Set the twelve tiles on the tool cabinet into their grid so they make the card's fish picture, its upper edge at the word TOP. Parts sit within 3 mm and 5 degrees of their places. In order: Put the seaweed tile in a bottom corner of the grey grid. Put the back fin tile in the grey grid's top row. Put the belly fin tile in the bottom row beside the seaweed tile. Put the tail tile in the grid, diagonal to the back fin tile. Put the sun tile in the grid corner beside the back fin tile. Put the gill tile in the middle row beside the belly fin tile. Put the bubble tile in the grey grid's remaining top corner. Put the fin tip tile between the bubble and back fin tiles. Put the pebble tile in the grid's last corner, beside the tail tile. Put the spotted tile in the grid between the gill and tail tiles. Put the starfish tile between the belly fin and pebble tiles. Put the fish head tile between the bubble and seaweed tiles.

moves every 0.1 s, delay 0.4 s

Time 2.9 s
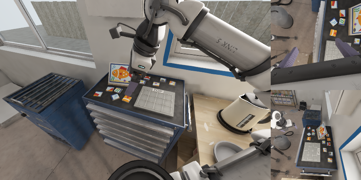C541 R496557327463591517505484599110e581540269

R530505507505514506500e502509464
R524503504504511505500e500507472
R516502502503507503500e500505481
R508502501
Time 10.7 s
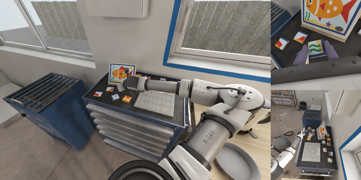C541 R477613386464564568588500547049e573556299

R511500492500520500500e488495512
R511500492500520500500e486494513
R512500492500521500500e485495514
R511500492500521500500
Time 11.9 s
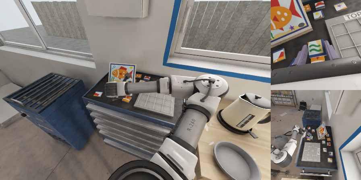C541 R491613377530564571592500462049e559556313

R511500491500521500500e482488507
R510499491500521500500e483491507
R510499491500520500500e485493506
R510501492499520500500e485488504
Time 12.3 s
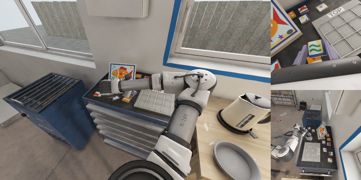C541 R495613373548564559577500437049e553554317

R511500492500520500500e485487503
R510499491500520500500e489493503
R510500491500520500500e492497503
R510501491500520500500e490493502
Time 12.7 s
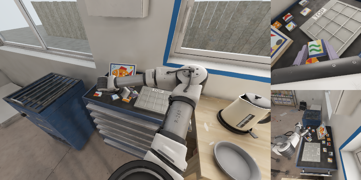C541 R500613369565564541553500415049e545549320

R510500491500521500500e492493501
R510499491500521500500e495497501
R510500491499520500500e496498501
R510500491499520500500e495495500
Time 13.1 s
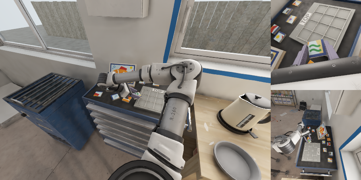C541 R504613366573564523530500405049e542547321

R509501492500520500500e495494500
R508504493500520500500e495497501
R505510495500517500500e496503503
R503514497500513500500e495504504
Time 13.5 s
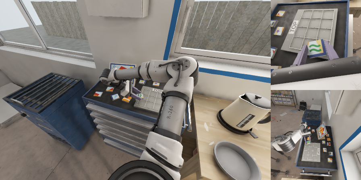C541 R508613362577564501501500400049e539545322

R502510498500508500500e496502503
R501504499
hold
hold
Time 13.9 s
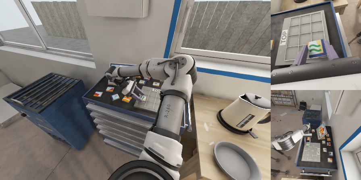C541 R512614360574564480473500404049e537544322

R500503499500499500500
R499506498
R499508498
R500508499
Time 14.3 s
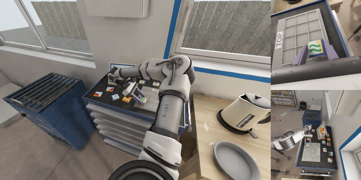C541 R512617359572564474467500406049e536545323

R500507500
R500504500
hold
hold
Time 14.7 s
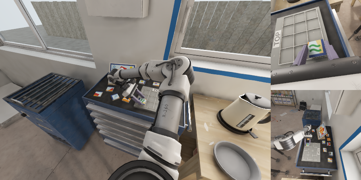C541 R512620358572564475467500405049e536545323

R500500500500500500510
R500500500500500500507
hold
hold
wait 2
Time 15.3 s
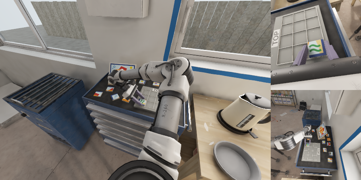C541 R512621358573564475467500405049e536546324

hold
hold
R500492500500500500505
R499483500500499500500
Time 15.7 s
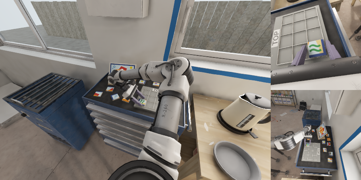C541 R512621358573564475467500405056e536546324

R493478502500495500500
R485481505500490500500
R476489508500485500500
R471496509500481499500
R468500510500480499500
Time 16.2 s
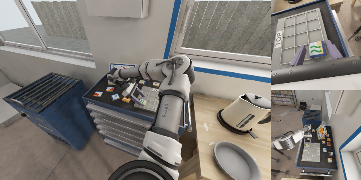C541 R511616359573564477470500405061e536543322

R467500511500480499500
R467500510500480500500
R467500510500480500500
R467500510500480500500
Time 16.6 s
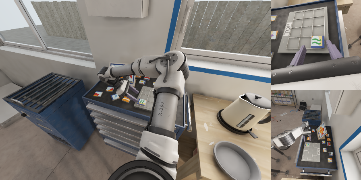C541 R502613362577564493490500400061e531541323

R467500511500479499500
R467500511500479499500
R467500511500480500500
R467500510501480500500
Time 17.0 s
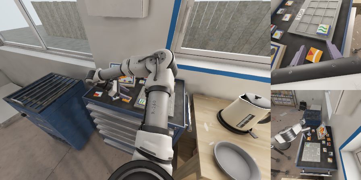C541 R488613366576563515519500402061e522541326

R467500510501480500500
R467500510501480500500
R467500510500480500500
R467500510500479500500e493504502
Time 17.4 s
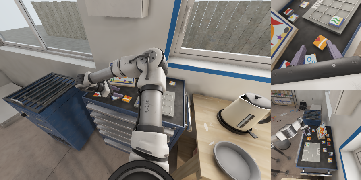C541 R474613370569563536546500411061e515540327

R466500510501479500500e498512506
R467500511501480500500e498512506
R467500511501480500500e499513506
R467500510501480500500e501515506
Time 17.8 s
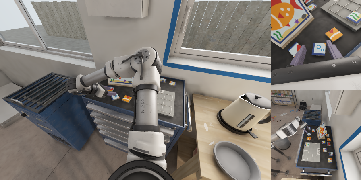C541 R461613374557562554569500428061e510540328

R467501509500480500500e502513505
R470505510500480500500e505517506
R473510509501480500500e507519506
R480515506501482500500e508517505
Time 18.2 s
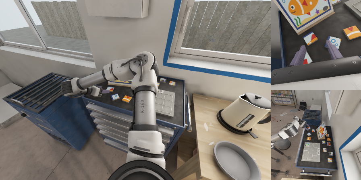C541 R446613379539561569587500451061e509544330

R486516504501486500500e507508502
R493511502501492500500e504504501
hold
hold
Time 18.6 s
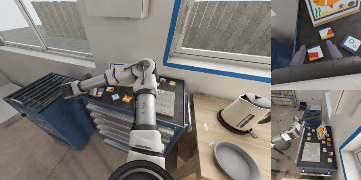C541 R434616382516561578598500480061e511553333

hold
R501506500499499501500
R501511500
R502513500
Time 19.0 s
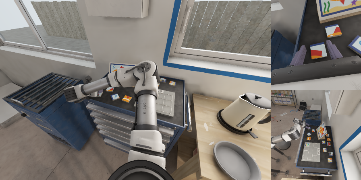C541 R432619383511560579599500487061e512554333

R500510500
R500506500
R500503500500500500460
R500502500500500500460
R500501500500500500460
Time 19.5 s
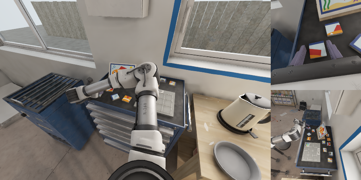C541 R432622383509561579599501488061e512556333

hold
R500500500500500500460
R500500500500500500490
R500500500500500500490
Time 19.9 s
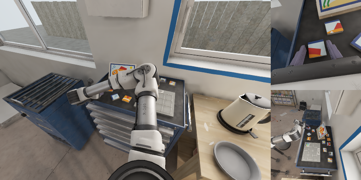C541 R432624383509561579599500488061e512557334

R500500500500500500490
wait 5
R500490500
R502480500
R513473499
R526474498500501500500e528490492
R542481498500502500500e541499491
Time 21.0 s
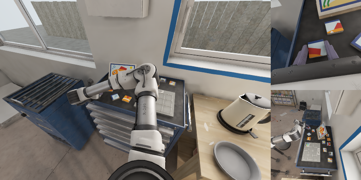C541 R432624383509561579599500488049e512557334

R552490498500503500500
R557497498501503499500
R557499497501503499500
R557500497500503500500e549503477
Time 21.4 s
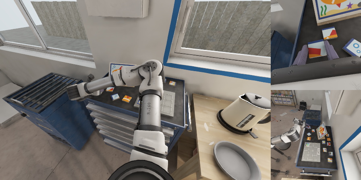C541 R437615382510561579599501488049e518552331

R557500497500504500500e552513476
R557501497500504500500
R557501497500503500500
R557500497500503500500
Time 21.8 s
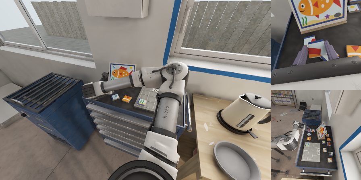C541 R459613381513560579599500484049e538551325

R557500497500503499500e539495460
R557500497500503499500e535495458
R557500497500503500500e533496455
R557500496500503500500e530498454
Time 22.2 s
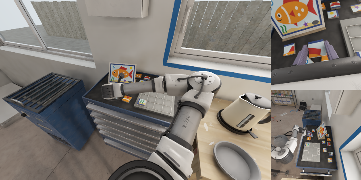C541 R482613380516560578598501479049e559554313

R557500496500503500500e527499454
R557500497500503500500e523499454
R556500497500503500500e519500456
R552502497500503500500e514500461
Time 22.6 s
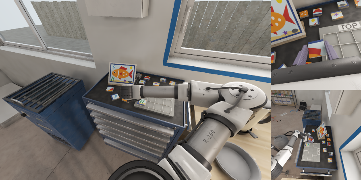C541 R506612379520560577597500475049e574553296

R545504497500503500500
R534510498500503500500
R523514499
R511511500500501499500
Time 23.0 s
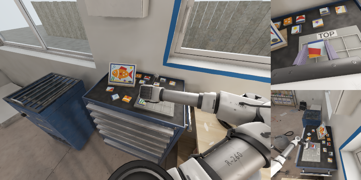C541 R529613378523561576596500471049e583553277

hold
R500500500
hold
hold
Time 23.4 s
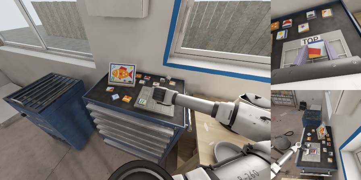C541 R544616377525561575595501468049e587555267

R498502499
R497505498
R497508499
R499509500
R500507500
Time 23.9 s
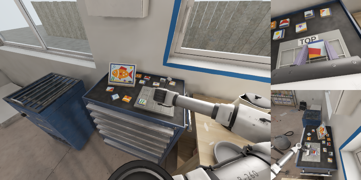C541 R545617377526560575595500468049e587556267

hold
R500502500
hold
hold
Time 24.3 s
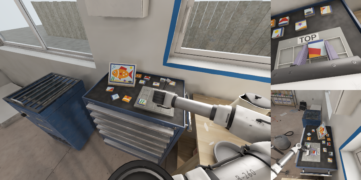C541 R544620376526560575595500468049e588558268

R500501500500500500510
R500501500500500500507
hold
hold
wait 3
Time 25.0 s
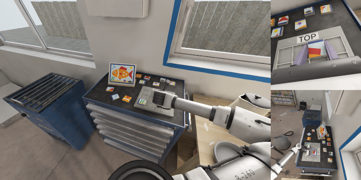C541 R544621376526560575595500468049e588559268

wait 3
R500491500500500500505e498490498
R501483501e497485496
R508478509500501501500e496484498
R516481518499502501500
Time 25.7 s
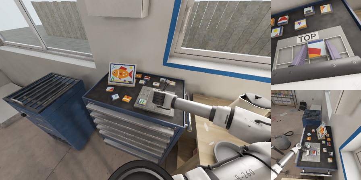C541 R544621376526560575595500468056e588559268

R526488530
R531496537499502500500
R535500540499503501500e495503519
R535500541499503501500e494502521
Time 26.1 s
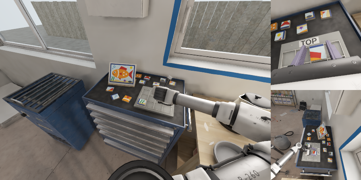C541 R546615379526561575594500467061e587555267

R535499541499503501500e493504523
R534501540499503500500e492507526
R532504537499503500500
R528507533499502500500
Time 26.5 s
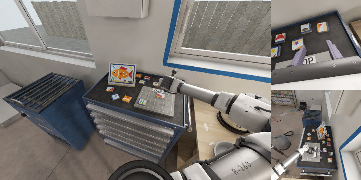C541 R561613396529562573593500463061e585554275

R522513524499502501500
R514516516499502500500
R507512508
hold
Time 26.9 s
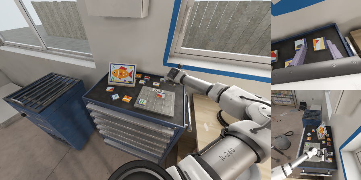C541 R572613410531564571592500460061e582556282

hold
hold
R498508498
R496516497
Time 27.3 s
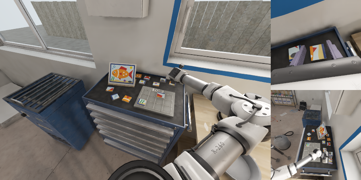C541 R578618416532565569591500458061e581561289

R497517497
R499511499
R500505500
R500503500500500500460
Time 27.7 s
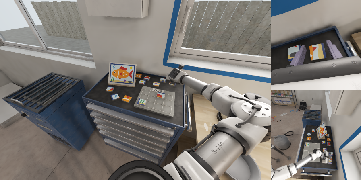C541 R577620415532564569591500458061e581562289

R500502500500500500460
R500502500500500501460
R500501500500500501460
R500501500500500500490
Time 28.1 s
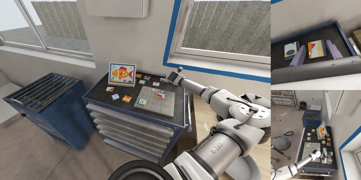C541 R576624415532564569591500458061e581565289

R500501500500500500490
R500501500500501500490
hold
R500501500500500500500
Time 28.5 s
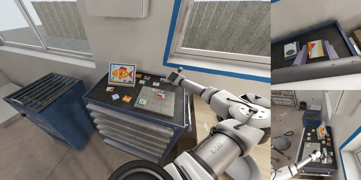C541 R577625415532565569591500458049e581565289

hold
hold
R500491500e499492499
R499481499500501500500e498485498
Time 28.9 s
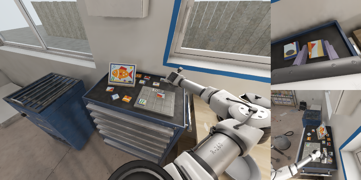C541 R577625415533564569591500458049e581565289

R494472493500505500500e497480497
R488472486500510500500
R481479478500515500500
R476489473500518500500
R473496470500520500500
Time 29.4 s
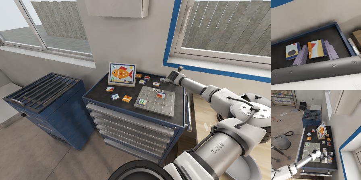C541 R576621415533564569590500457049e581563288

R473500470499520500500
R473501470499520500500
R473501469499520500500
R473501469499521500500
